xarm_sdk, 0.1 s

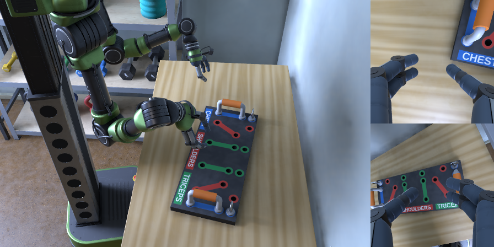R 425 -414 1164, 53 -6 -85, -47 -85 -23, 42, tips 0 -30 145, 12 29 146, -12 29 146. L 536 131 979, 39 0 -92, -28 -95 -12, 42, tips 0 30 145, 12 -29 146, -12 -29 146. Base. Camera 244 -1266 2122, 10 69 -72, 99 -15 -1
right.set_servo_cartesian([424.7, -413.6, 1163.9, -164.5, -28.7, -36.6])
right.set_gripper_position(281)
right.move_thumb(0.0, -29.9, 145.2)
right.move_index(11.5, 28.9, 146.3)
right.move_middle(-11.5, 28.9, 146.3)
left.set_servo_cartesian([536.2, 131.5, 979.1, -172.7, -22.0, -19.1])
left.set_gripper_position(283)
left.move_thumb(0.0, 30.1, 145.4)
left.move_index(11.5, -29.0, 146.4)
left.move_middle(-11.5, -29.0, 146.4)
base.move(0.0, 0.0, 0.0)

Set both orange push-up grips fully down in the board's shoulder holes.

right.set_servo_cartesian([433.3, -418.3, 1097.6, -175.1, -26.8, -31.1])
right.set_gripper_position(285)
right.move_thumb(0.0, -30.2, 145.2)
right.move_index(11.5, 28.5, 146.5)
right.move_middle(-11.5, 28.5, 146.5)
left.set_servo_cartesian([571.2, 81.2, 982.3, -171.5, -20.6, -21.5])
left.set_gripper_position(286)
left.move_thumb(0.0, 30.4, 145.4)
left.move_index(11.5, -29.4, 146.5)
left.move_middle(-11.5, -29.4, 146.5)
base.move(0.0, 0.1, 0.0)
